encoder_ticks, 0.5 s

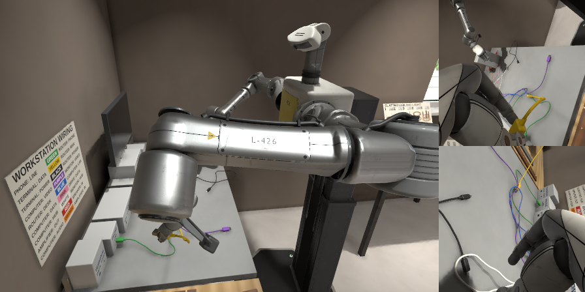R joints 16 88 -46 129 72 -24 -43, 495 -359 152, 42 -7 -91, 16 99 0, 19, tips 15 26 134, 16 76 135, 7 47 80, -11 44 71. L joints 32 104 -28 91 147 -83 -117, 498 538 405, 41 -15 -90, 34 94 0, 5, tips 16 -36 134, 17 -66 136, 7 -49 68, -11 -47 60. Torso joints 787. Base. Camera 403 925 776, -2 -91 -42, -100 2 1
2226,3045,1522,3512,2867,1779,1554,19,15,26,134,16,76,135,7,47,80,-11,44,71,2416,3228,1728,3083,3723,1107,720,5,16,-36,134,17,-66,136,7,-49,68,-11,-47,60,787,0,0,2048

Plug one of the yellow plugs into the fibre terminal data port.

2225,3044,1521,3511,2866,1780,1553,19,14,27,134,16,75,135,7,47,80,-11,44,71,2502,3216,1722,3063,3694,1033,825,0,20,-46,131,18,-55,132,7,-48,68,-11,-46,60,788,0,0,2048
